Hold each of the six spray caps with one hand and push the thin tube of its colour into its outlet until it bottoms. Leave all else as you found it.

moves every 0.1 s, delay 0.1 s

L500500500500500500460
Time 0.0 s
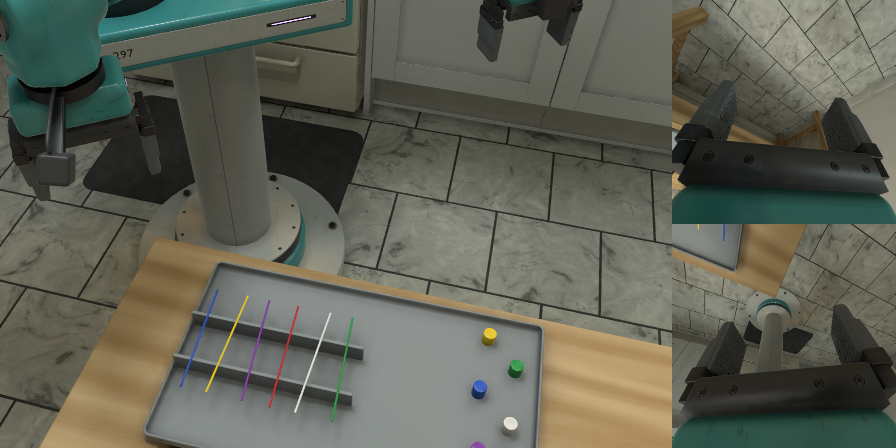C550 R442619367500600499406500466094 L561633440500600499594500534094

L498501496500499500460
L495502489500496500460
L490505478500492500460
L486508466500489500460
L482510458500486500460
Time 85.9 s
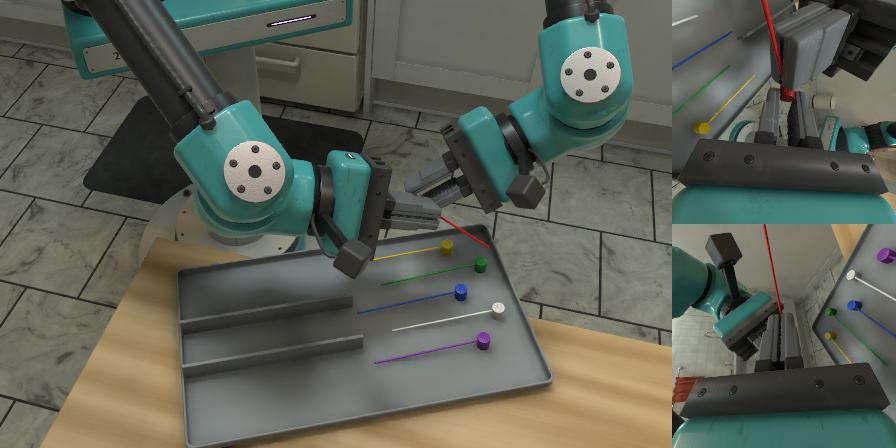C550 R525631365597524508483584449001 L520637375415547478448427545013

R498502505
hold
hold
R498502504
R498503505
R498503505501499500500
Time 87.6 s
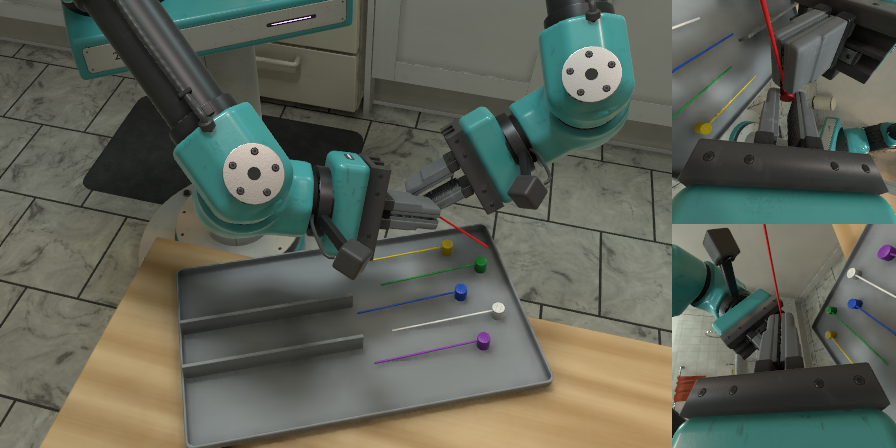C550 R525631365597524508483585450007 L520637375415547477448428545013

hold
hold
R497499499
R492497498
R486496498499499501500 L501501499500501499500
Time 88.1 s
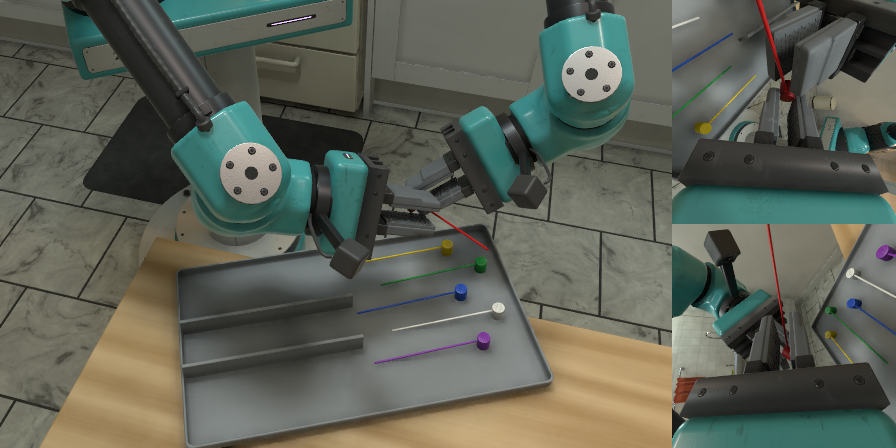C550 R523630364597524508483585450014 L520637375415547478448428545013

R482497498498497503500 L503502497500503497500
R481500499496495505500 L505503495499506493500
R484504502493493507500 L506505493498510489500
R486507504492492509500 L508506491498512488500
R486509504492492510500 L509507490499512487500
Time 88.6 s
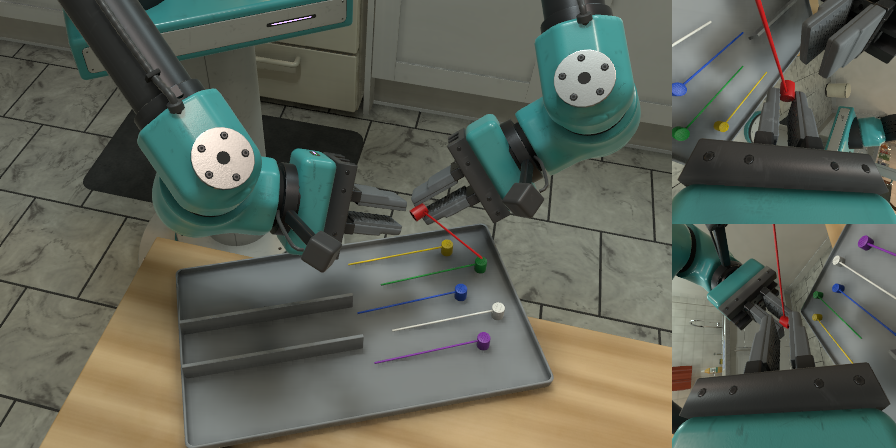C550 R514631365593535514480577440014 L523639372420559488445436554013

R487509504492491511500 L509507490499512486500
R487509504492491511500 L509506490498512486500
R487508504492491510500 L510506491498512486500
R486508504492491510500 L510505491498512486500
R486508504492491510500 L510506490498513486500
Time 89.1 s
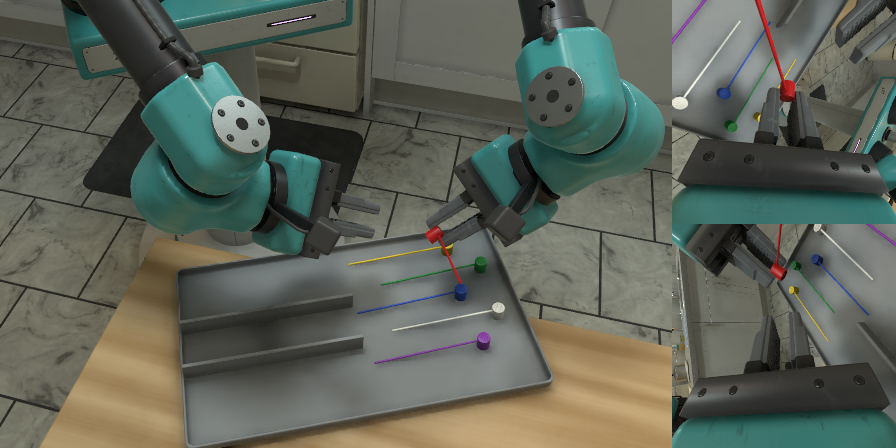C550 R506636367581555522477563426014 L529642366437577502445453569013

R486509504492491510500 L510506490498513486500
R486509503492491511500 L510506490498512486500
R486508504492492511500 L510505490498512487500
R487508504492492510500 L511506489498512487500
R486508503492491510500 L510506489498512486500
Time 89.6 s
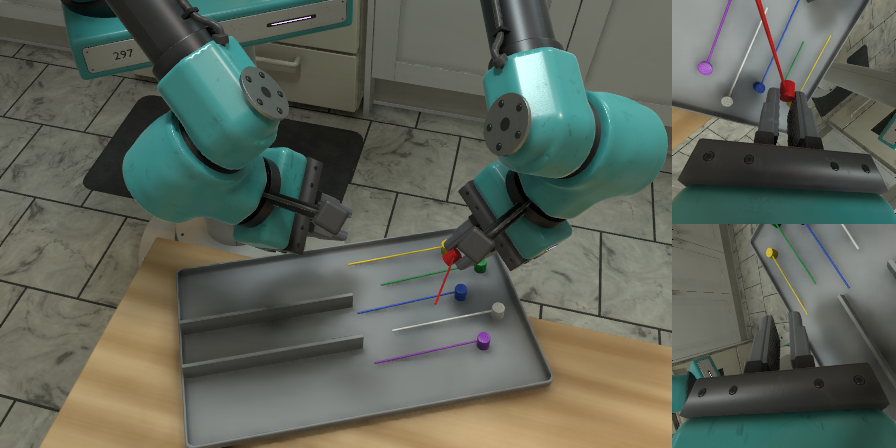C550 R499640369565572524480547414014 L535645361459591511452469582013

R486508503492491510500 L510506489498512486500
R487507503492491510500 L511505489497513486500
R487508503492491511500 L511505489498513486500
R487508502492492511500 L510505488498512486500
R487507502492492510500 L510506488498512486500
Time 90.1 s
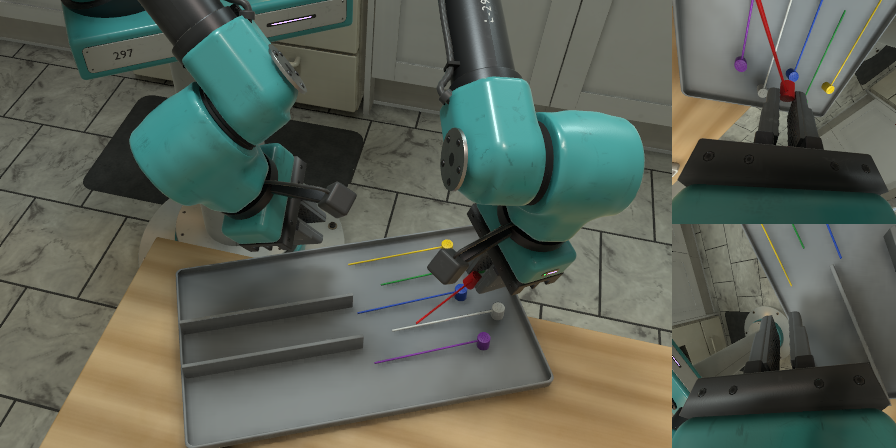C550 R491645370544588521488529405014 L541648354490599513468484594013

R487506502492491510500 L511505487497512486500
R487507503492491510500 L510506487498512487500
R488507502492491510500 L510505486498512487500
R488507502492491511500 L510506486498513486500
R489506502492492511500 L510505486497513486500
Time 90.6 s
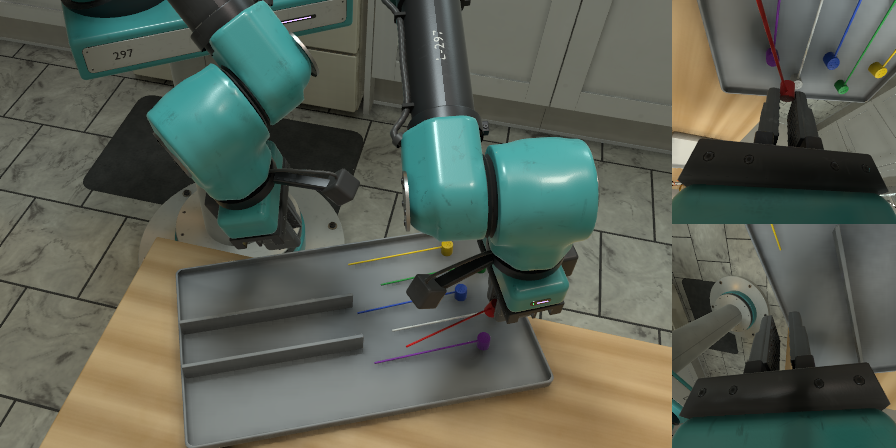C550 R484648372525596514500515401014 L546650347515598510486493599013

R490506502492492510500 L510505485497512486500
R490506502492491510500 L510505485498512486500
R490506501492491510500 L509507484498512486500
R491506501493492509500 L509508485498511487500
R493507501495494508500 L507511488498509490500
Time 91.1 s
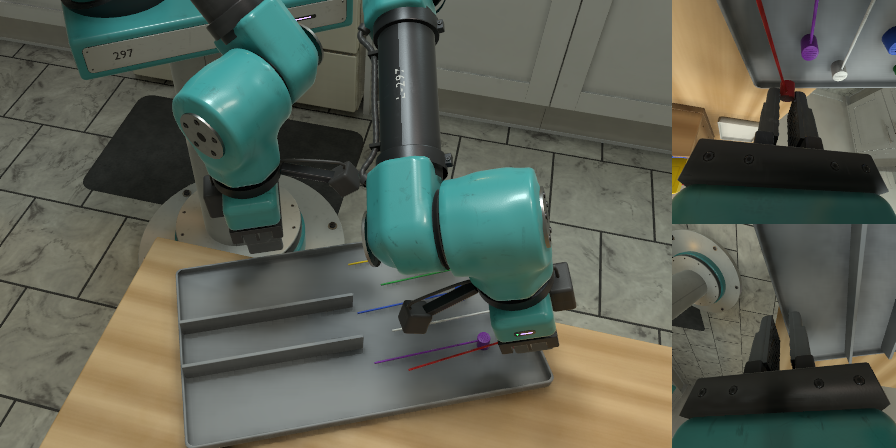C550 R479652372505600502514502401014 L551653339540591500507497600013

R496508501497496505500 L504515493499506494500
R498507501498498502500 L502515497
R499505501 L501510498
R500502500 L501504500499500500500
hold
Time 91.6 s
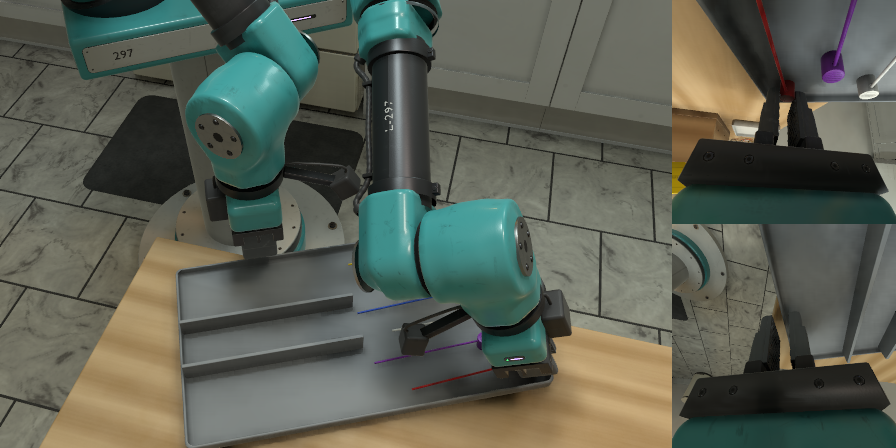C550 R478655373501600499518499402014 L552658337545589496512498599013

hold
hold
hold
L500501500500500500510
L500501500500500500509
hold
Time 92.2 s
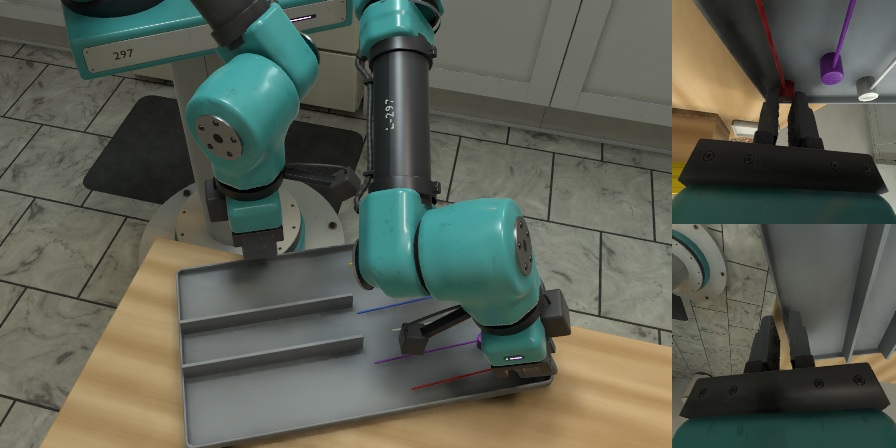C550 R478655373501600499518499402014 L552659337545589496512498599022

hold
L500497500
R500501500 L500492500
R500503500 L501486504
R500505500 L503480510
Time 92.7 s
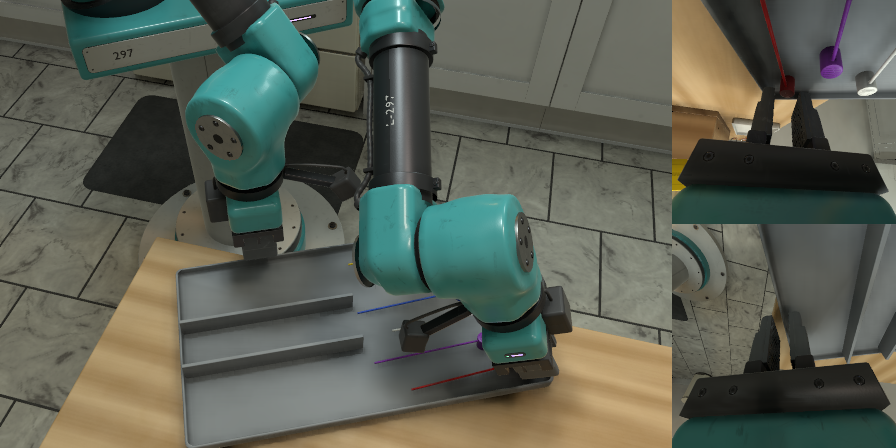C550 R478655373501600499518499402014 L552656338545589496512498599022

R500505501 L507476520
R499505501 L511477530
R500506501 L514477538
R500507500 L514477542
R500506500 L514477544
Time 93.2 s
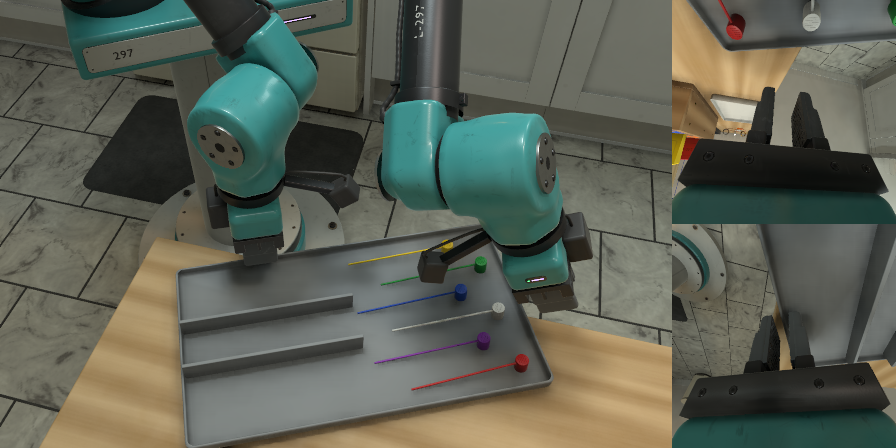C550 R478658373501600499518499402014 L558643354545589495513499599022

R499506500 L515477545
R500507501 L515477543
R500507501 L515476543
R500505500 L512480538
R499503500 L510485529
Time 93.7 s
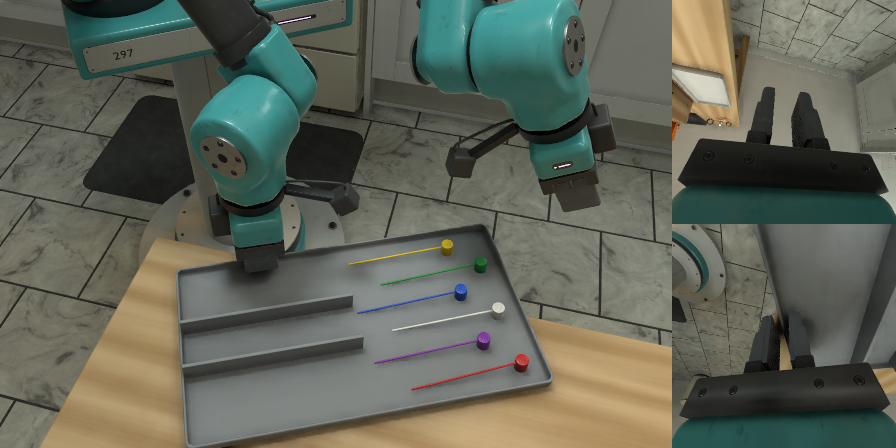C550 R478662373501600499518499402014 L567630379545589495513499599022

R500502500 L506491517
L503496508
hold
hold
hold
R500500500500500500486
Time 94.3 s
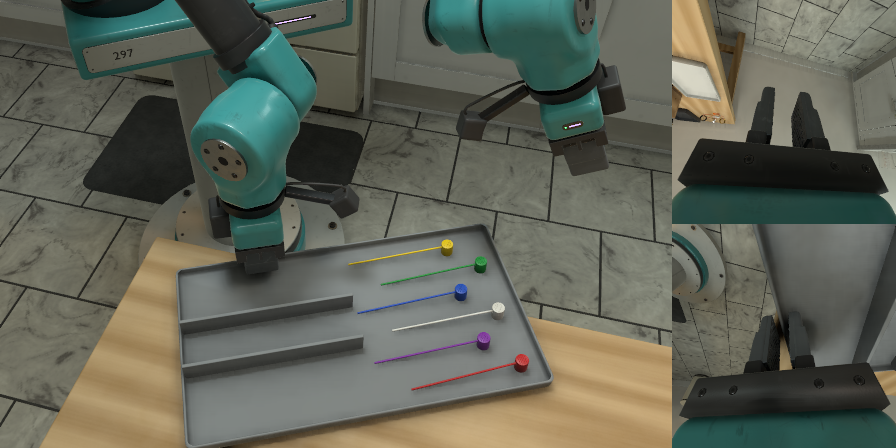C550 R478662373501600499518499402014 L568629382545589496513499599022

hold
hold
hold
hold
R501500500500501500500
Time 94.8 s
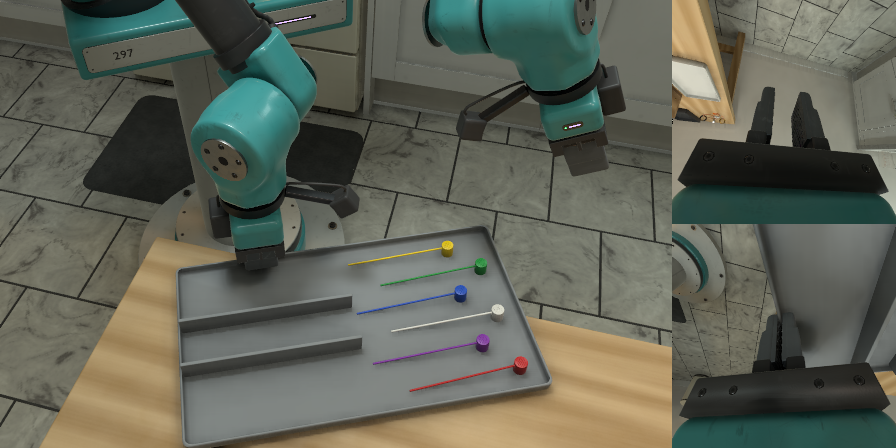C550 R478662373501600499518499402003 L568629382545589496513498599022

R502500499500503500500
R504500498500505500500
R506500497500506500500
R508500497500507500500
R508500496500508501500
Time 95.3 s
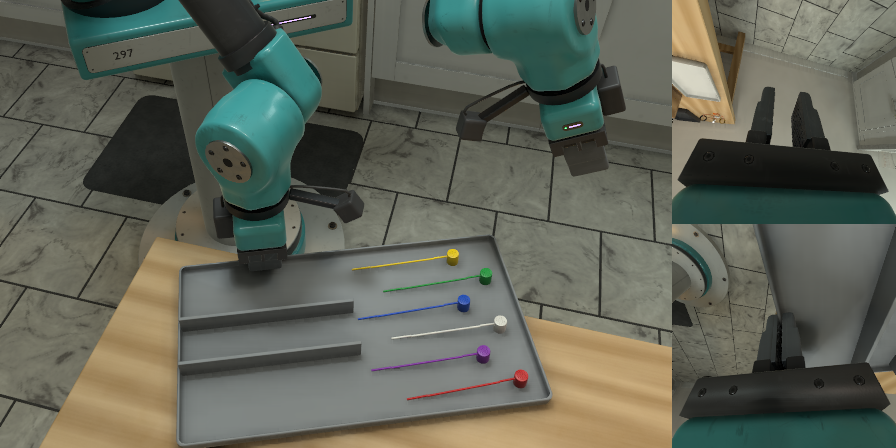C550 R480662372501600499509499400003 L568629382545589496513498599022

R508500496500508501500
R508500495500509501500
R508500495500509500500
R508500495500509501500
R508500495500508501500
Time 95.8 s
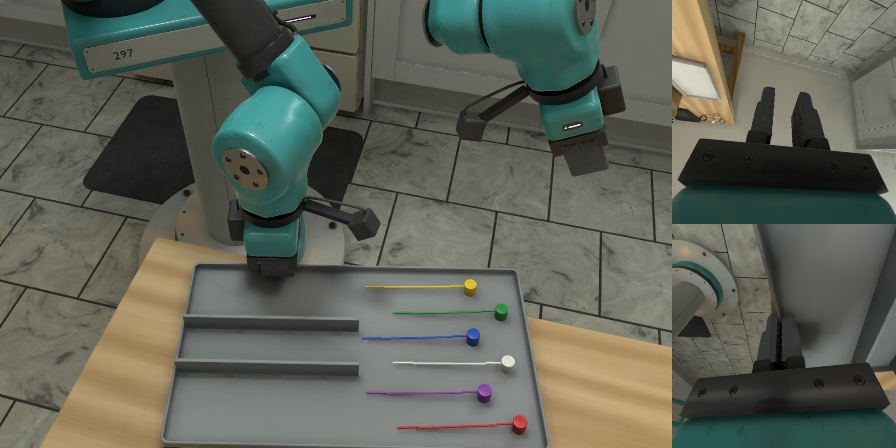C550 R484662370501600500494500400003 L568629382545589496513498599022

R508500494500508501500
R507500494500509501500
R507500495500508501500
R505500495500507501500
R504500496500506501500
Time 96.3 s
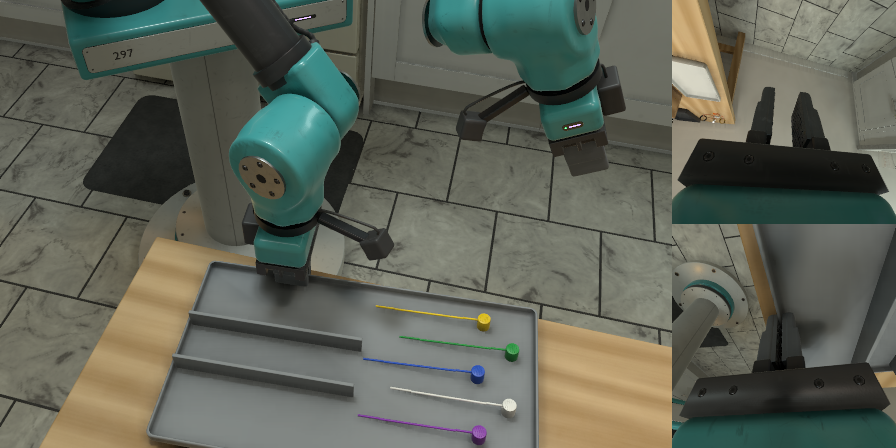C550 R488662367501600500479500402003 L568629382545589496513499599022

R502500497500504501500
R502500499
hold
hold
hold
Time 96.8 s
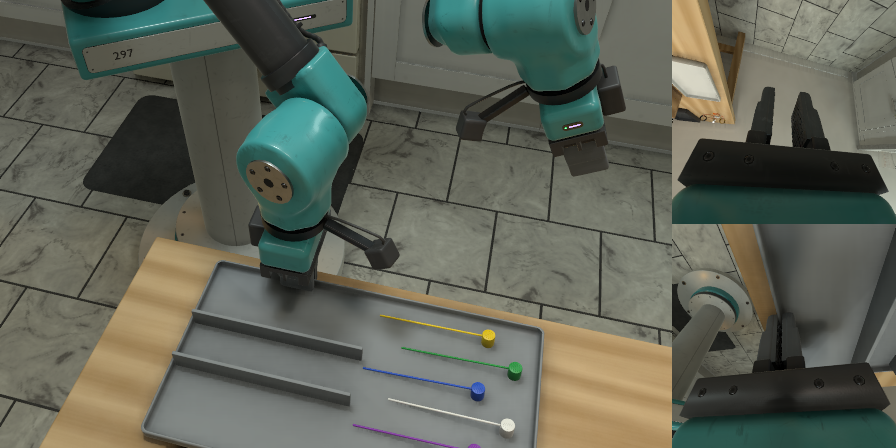C550 R489662366500600499475500403003 L568629382545589496513499599022

R500500499500501500511
hold
hold
hold
R500499500
R500495500
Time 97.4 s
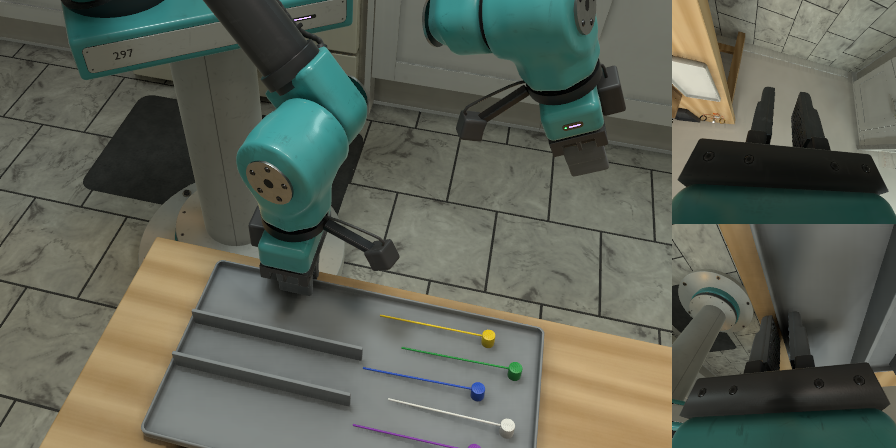C550 R489662366500600499474500403014 L568629382545589496513498599022

R499489502
R497480505
R494472509
R490465514
R487463519
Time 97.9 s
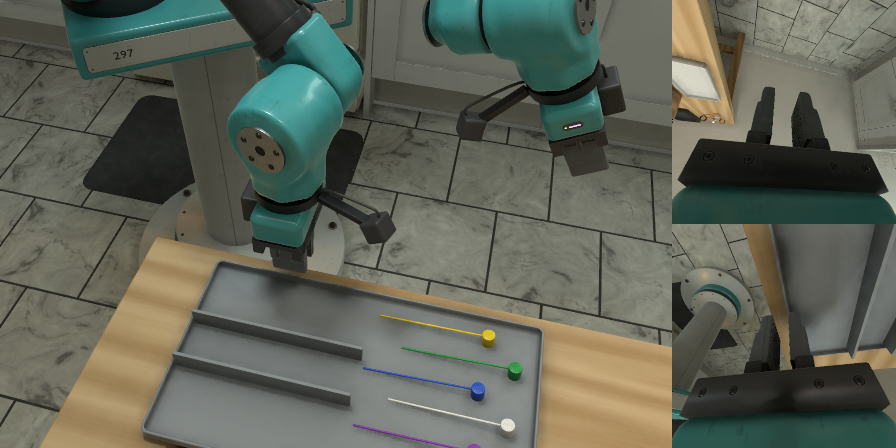C550 R487650370500600499474499403014 L568629382545589496513498599022

R486463521
R487467519
R491476513
R494486508
R497494503
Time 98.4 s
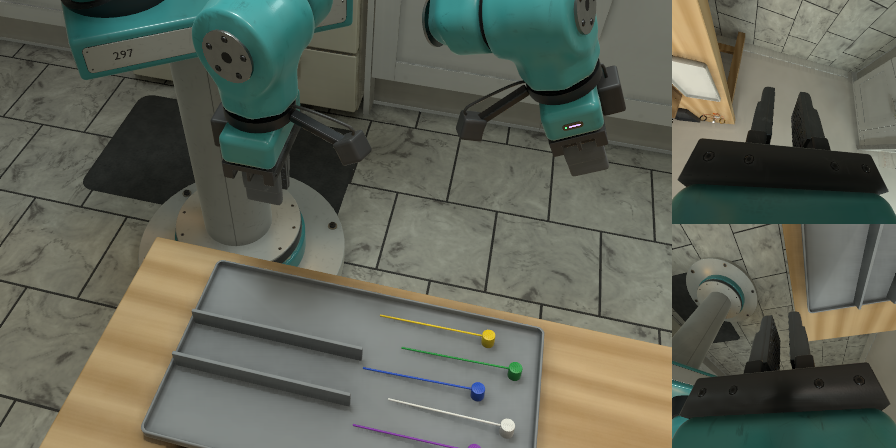C550 R481635378501600499474499403014 L568629382545589496513498599022

hold
hold
R500500500
hold
hold
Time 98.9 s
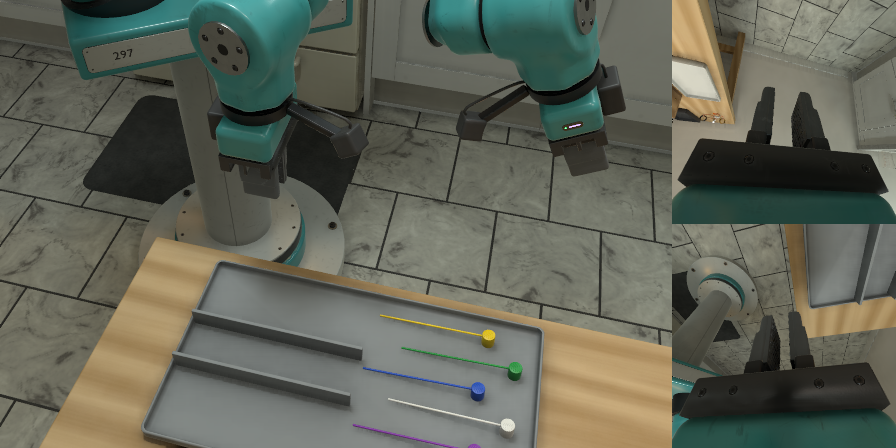C550 R481635378500600499474500403014 L568629382545589496513499599022

hold
hold
hold
hold
hold
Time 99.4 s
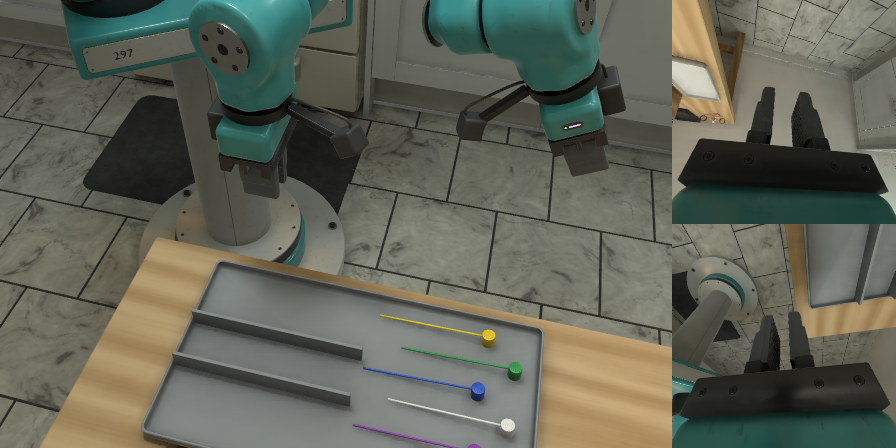C550 R481635378500600499474500403014 L568629382545589496513499599022

done
